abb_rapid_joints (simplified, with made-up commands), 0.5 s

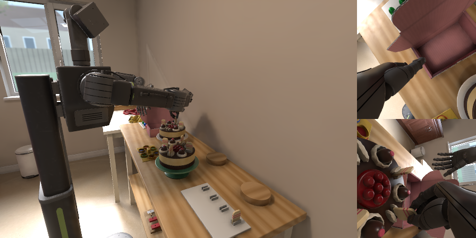R joints 77 1 -83 50 112 -55 -99, 595 138 173, 42 28 -87, -57 82 -1, 1, tips 13 34 105, 20 47 105, 5 47 105, -8 35 48, -18 35 43. L joints 111 72 -118 107 100 -76 117, 454 307 211, -6 -71 -71, -7 -70 71, 11, tips 58 -74 73, 25 -94 100, 5 -101 106, -16 -95 100, -35 -81 87. Torso joints 814. Base. Camera -48 -823 486, 55 79 -27, 82 -57 0
T_ROB_R: MoveAbsJ [77.2,0.8,-83.3,50.1,111.6,-55.1,-99.0], v10, fine, tool0;
T_ROB_R: g_MoveTo 1.2;
T_ROB_R: Set_thumb [12.9,33.5,104.9];
T_ROB_R: Set_index [20.0,47.4,105.0];
T_ROB_R: Set_middle [5.0,47.1,104.9];
T_ROB_R: Set_ring [-8.0,35.1,48.1];
T_ROB_R: Set_little [-18.4,34.8,43.4];
T_ROB_L: MoveAbsJ [110.5,72.4,-117.7,107.4,100.4,-76.2,116.8], v10, fine, tool0;
T_ROB_L: g_MoveTo 11.1;
T_ROB_L: Set_thumb [57.8,-73.9,72.8];
T_ROB_L: Set_index [24.6,-94.5,99.7];
T_ROB_L: Set_middle [4.9,-100.8,105.8];
T_ROB_L: Set_ring [-16.0,-95.1,100.4];
T_ROB_L: Set_little [-35.1,-80.7,87.4];
Set_torso [814.0];
Set_base [0.0,0.0,0.0];

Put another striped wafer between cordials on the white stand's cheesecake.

T_ROB_R: MoveAbsJ [76.0,0.3,-83.2,49.0,111.2,-54.7,-100.2], v30, fine, tool0;
T_ROB_R: g_MoveTo 0.0;
T_ROB_R: Set_thumb [11.9,41.5,101.9];
T_ROB_R: Set_index [18.7,43.6,103.5];
T_ROB_R: Set_middle [4.8,43.7,103.5];
T_ROB_R: Set_ring [-8.1,35.2,48.0];
T_ROB_R: Set_little [-18.1,34.8,43.2];
T_ROB_L: g_MoveTo 10.8;
T_ROB_L: Set_thumb [58.0,-74.1,72.9];
T_ROB_L: Set_index [25.0,-93.9,100.4];
T_ROB_L: Set_middle [4.9,-100.4,105.9];
T_ROB_L: Set_ring [-15.6,-94.3,101.3];
T_ROB_L: Set_little [-35.1,-80.7,87.5];
